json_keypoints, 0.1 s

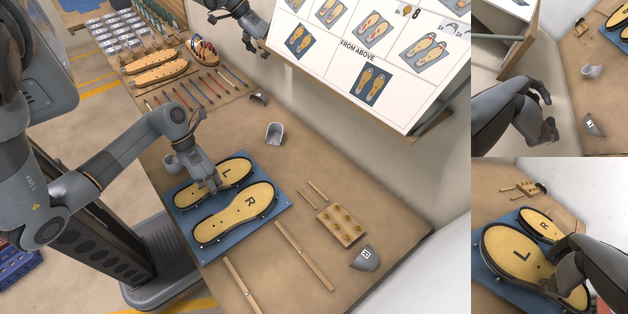R 301 -176 898, 3 3 -100, 8 -100 -3, 38, tips 17 23 123, 26 78 124, 6 76 124, -13 40 60. L 653 79 1057, 21 5 -98, -37 93 -3, 12, tips 17 -26 107, 26 -66 109, 6 -44 75, -13 -40 66. Base. Camera 199 -577 1529, 27 54 -79, 86 -51 -6
{"right": {"points": [297.5, -180.0, 1017.9, 299.0, -147.4, 898.9, 303.6, -204.9, 897.2], "thumb": [16.7, 22.7, 123.4], "index": [26.3, 77.6, 124.3], "middle": [5.6, 76.0, 123.8], "ring": [-13.2, 40.1, 60.3]}, "left": {"points": [627.8, 72.7, 1174.0, 646.7, 93.7, 1056.3, 658.8, 63.9, 1057.3], "thumb": [17.4, -26.4, 107.3], "index": [25.7, -66.4, 109.1], "middle": [5.6, -43.8, 74.6], "ring": [-13.1, -40.4, 66.3]}, "base": [0.0, 0.0, 0.000]}

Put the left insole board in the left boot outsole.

{"right": {"points": [297.2, -178.6, 1016.8, 299.0, -153.5, 897.6, 302.8, -196.0, 896.3], "thumb": [17.6, 34.4, 120.8], "index": [25.6, 73.5, 123.8], "middle": [5.6, 71.8, 122.9], "ring": [-13.2, 40.1, 58.5]}, "left": {"points": [627.9, 72.2, 1174.0, 646.8, 93.4, 1056.3, 659.0, 63.4, 1057.3], "thumb": [17.4, -26.6, 107.3], "index": [25.9, -66.7, 109.0], "middle": [5.6, -43.8, 74.7], "ring": [-13.2, -40.4, 66.3]}}
